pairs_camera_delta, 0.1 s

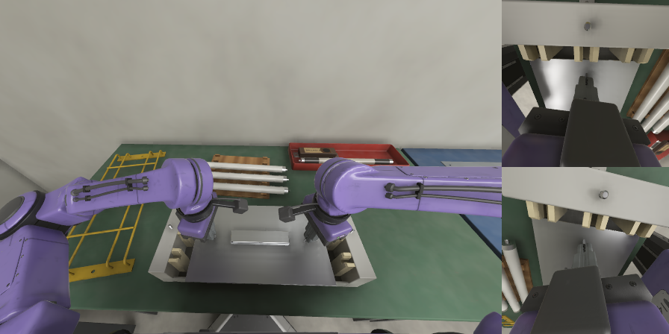R 153 173 428, 0 70 72, 33 68 -66, 3. L -107 169 433, 0 69 72, 18 -71 68, 3. Base. Head 0 46. Camera 489, 0 -70 -72

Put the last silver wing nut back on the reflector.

R: position x=+1 y=+1 z=+1 rotation rx=+0.0 ry=+0.1 rz=+0.0 grip=-3 | L: position x=+0 y=+1 z=-1 rotation rx=-0.1 ry=+0.8 rz=+0.8 grip=-2 | base forward=+0 left=+0 turn_left=+0.0 | head pan=-0.1 tilt=+0.0
